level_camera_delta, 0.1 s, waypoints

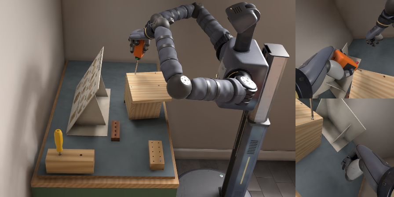R 10 882 1747, 0 100 0, -92 0 -38, 0, tips 21 44 80, 17 48 124, 7 43 74, -10 40 66, -22 39 59. L 11 725 1513, -8 97 21, 77 20 -61, 34, tips 27 -21 124, 23 -73 126, 6 -68 124, -10 -43 56, -22 -42 51. Base. Camera 1093, 4 55 83, 100 -8 0

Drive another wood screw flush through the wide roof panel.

R496502501500499500500t500501500i500500500m500500500r500500500l500500500 L497521505497501498484t493466489i499520495m499513495r500501500l500500500 B500500500
